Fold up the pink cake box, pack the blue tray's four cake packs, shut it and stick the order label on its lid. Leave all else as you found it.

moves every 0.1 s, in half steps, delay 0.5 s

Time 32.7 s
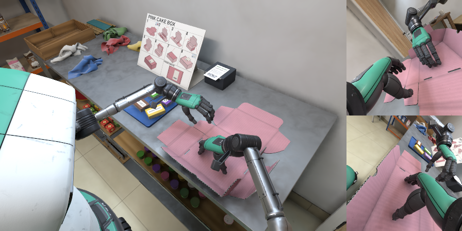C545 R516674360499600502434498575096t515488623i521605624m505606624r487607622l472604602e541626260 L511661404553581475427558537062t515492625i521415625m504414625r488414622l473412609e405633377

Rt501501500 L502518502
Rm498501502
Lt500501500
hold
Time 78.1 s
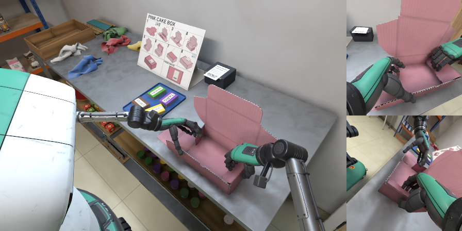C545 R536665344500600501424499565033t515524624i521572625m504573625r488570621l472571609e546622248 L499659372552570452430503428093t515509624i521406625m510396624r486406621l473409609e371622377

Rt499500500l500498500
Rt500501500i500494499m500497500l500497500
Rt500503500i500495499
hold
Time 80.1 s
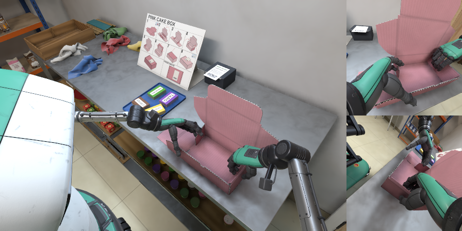C545 R538667342499600501421499561015t516535622i521565624m504564624r488569621l473563609e546621248 L499658372551571451430501428096t515518620i521390621m509388622r487394620l472393600e371622377

Rt501515495i499489497m500496500r500498500 L520490429495532482500t500492502m500509501r500511501l500506503
Rt501516494i499489497r500498500 L520490429495532482500t500492501i500509500m500512500r500513500l500502501
Rt501517493i499488496r500498500l500499500 L520490427495532482500i500511500m500512500r500512500
Rt501519493i500487497m501496499r500498500 L522488429497534482500t500493500i500510499m500512500r500505500l500504502
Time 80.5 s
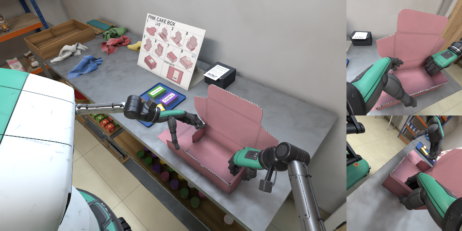C545 R538669342499600501421499562012t516536622i521563624m504563624r488567621l473563609e546622248 L500647364549567445423503436096t515512623i521397625m504395624r487398621l472399604e372618379

L520488429497534482500t500490500i500504500m500505500r500505500l500510503
Rt501520492i500486496m500495498r500498500l500499500 L520488429495532482500t500488500i500505500m500505500l500511503
Rt501521491i499485495m500495498r500497499 L520490427495532484500t500494500i500505500m500502500
Rt501522490i499485494m500494498 L524492429495532484500t499500500i500501500
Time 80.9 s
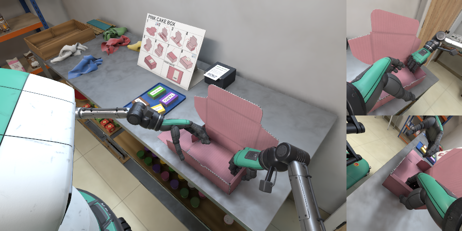C545 R538669342500600501421499562010t516537622i520562624m504562624r488565621l473562609e546622248 L503644351544560434413511452080t515503624i521408626m504408625r488411621l472403606e376622379

L528494430497532484500t500498500i500501500m500502500
Rt502523489i500485494r500499500 L536506434497530488500t500488500i500506500m500503500
L548516435497530490500t500499500i500501500m500501500e581540479
L563528438498528494500t500501500
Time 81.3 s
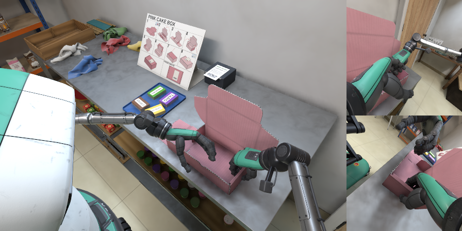C545 R538669342500600500421499562008t516538622i521561625m504561624r488562621l473561609e546622248 L507642336534554423406521473061t515492624i521416625m504415625r488416621l472414609e383628378

L573538442498526498500t500504500
L571544452500520500500
L562546464500514500500
L543536480502508500500
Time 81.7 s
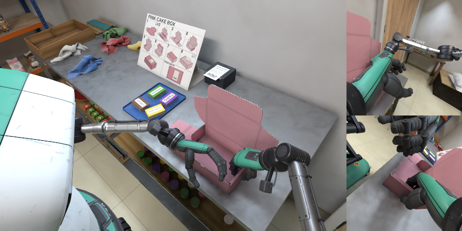C545 R539670342500600500421499562007t516539621i521561624m504560624r488560620l473561609e546622248 L513642321521550416405529493052t515486625i521420625m504418625r488416621l472415609e397637374

L525522491500504500500
Rt501521491r500499500 L510510497
hold
hold
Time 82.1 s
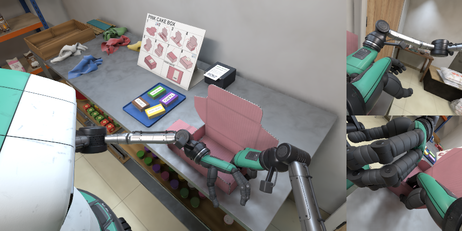C545 R539670342500600500421499562006t516539621i522561624m504560624r488560620l473561609e546622248 L526650310508549413405530508057t515489625i521417625m504417625r488416621l472415609e417643366

R496512502
hold
L502500502
L502506502
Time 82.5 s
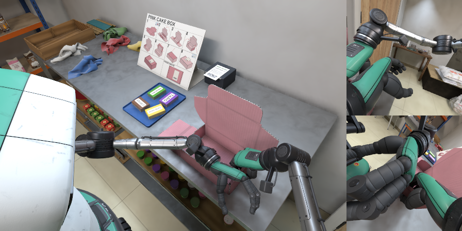C545 R539670342500600500421499562006t516539621i522561624m504560624r488560620l473561609e546622248 L529653308506549413405530510057t515489625i521417625m504417625r488416621l472415609e421644363

Rt501519492i499486495m500496498r500499500 L504518504
L504526504
R496514502 L502526502
Rt501518493i499487496 L500522502
R496516502 L500524502
R496518502 L500528502
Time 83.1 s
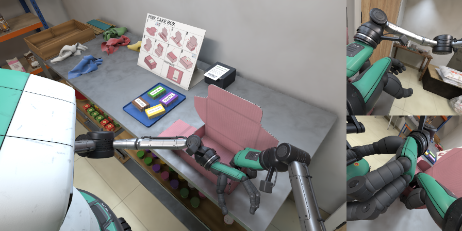C545 R539670342500600500421499562006t516539621i522561624m504560624r488559620l473561609e546622248 L530655308506549413405530510057t515489625i521417625m504417625r488416621l472415609e421644363

R496520502 L500530500
Rt501517493i499490496m500498500 L500532500
R496520504m500499500 L498532500
L498532500488502505500
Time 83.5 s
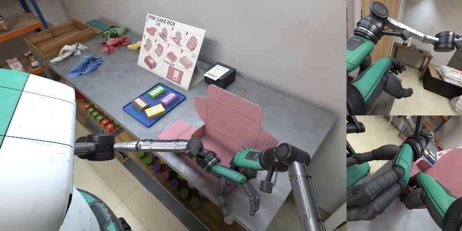C545 R539670342500600500421500562005t516539621i522560624m504559623r488559620l473561609e546622248 L530658309507550413405531510057t515489625i521417625m504417625r488416621l472415609e421645362

hold
hold
hold
L500528500
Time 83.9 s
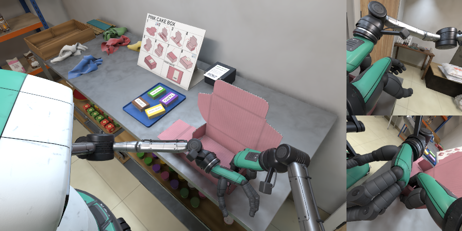C545 R539670342500600501421500562004t516539621i521558624m504558623r488559620l473561609e546622248 L530659309508553416406532511057t515489625i521417625m504417625r488416621l472415609e421645362

Rt501512496i499493498m501500500 L500530500
Rt500509497i499495498m500501500
Rt500506499i500496499r500501501
Rt500505499i500497499m500501500
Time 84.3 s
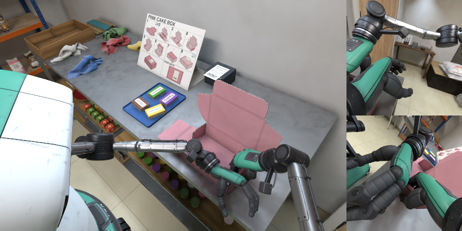C545 R539671342500600501421500562004t516539622i521558624m504558623r488559620l473561609e545622248 L530660309508555417406532512057t515489625i521417625m504417625r488416621l472415609e421645362

Rt500504499i500499500m500501501
Rt500505498m500501501
Rt500507498i500498500m500499500l500498500
Rt500505499m500499500 L498530500
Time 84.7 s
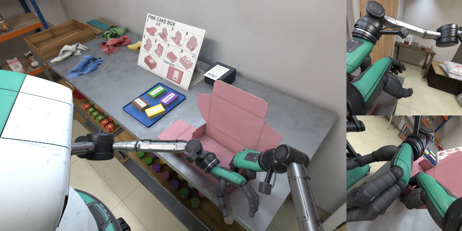C545 R538672342500600500421500562006t515537623i521558624m504559623r488559621l473561609e545623248 L530660309509556418406532512057t515489625i521417625m504417625r488416621l472414609e421645362

Rt500504500i500498500l500498500 L498534500
Rt500503500 L498540498
Rt500505499l500499500
Rm500499500l500498500
hold
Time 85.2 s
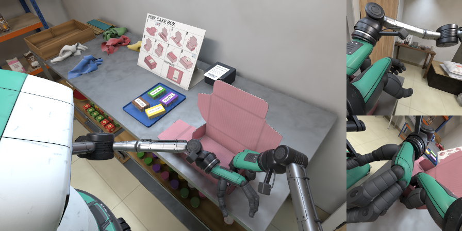C545 R538672342500600500421500562007t515537623i521558624m504559624r488560621l473559609e545623248 L530660309509556418406532512057t515489625i521417625m504417625r488416621l472414609e421645362

hold
R504504504
hold
hold
